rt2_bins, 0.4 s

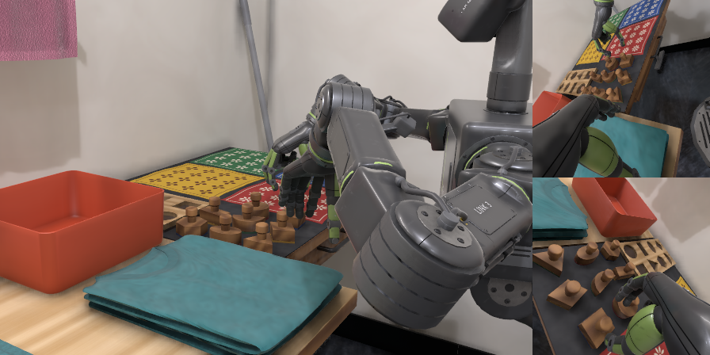R 406 -175 854, 0 1 -100, 97 25 0, 49, tips 15 15 124, 24 79 126, 7 79 125, -10 40 66, -21 39 60. L 298 150 892, 0 0 -100, -50 87 0, 96, tips 15 12 123, 21 -106 124, 4 -106 125, -13 -107 122, -28 -104 102. Base. Camera 193 991 1201, 21 -94 -27, -97 -23 2

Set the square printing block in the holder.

0 125 128 111 128 128 128 124 128 128 128 128 128 128 128 128 128 128 128 128 128 128 128 128 128 128 128 128 128 0 128 128 128 128 128 128 128 128 128 128 128 128 128 128 128 128 128 128
